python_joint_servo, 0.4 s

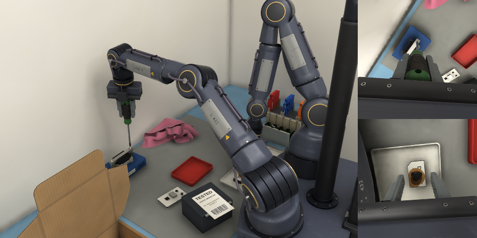R joints -14 33 -5 145 -12 0 119, 265 -94 48, 4 31 -95, 99 -12 0, 50. L joints -31 69 -49 32 26 87 124, 657 38 226, 6 -4 -100, -90 -44 -4, 31. Torso joints 578. Base. Camera -202 952 939, 49 -70 -52, -83 -55 -5
right.servo_j([-0.243, 0.582, -0.086, 2.527, -0.215, -0.002, 2.071])
right.gripper.move(0.050)
left.servo_j([-0.544, 1.211, -0.849, 0.562, 0.462, 1.516, 2.164])
left.gripper.move(0.031)
torso.move(0.578)
base.move(0.000, 0.000, 0.000)

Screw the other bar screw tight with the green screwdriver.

left.servo_j([-0.550, 1.219, -0.865, 0.580, 0.476, 1.496, 2.326])
left.gripper.move(0.000)
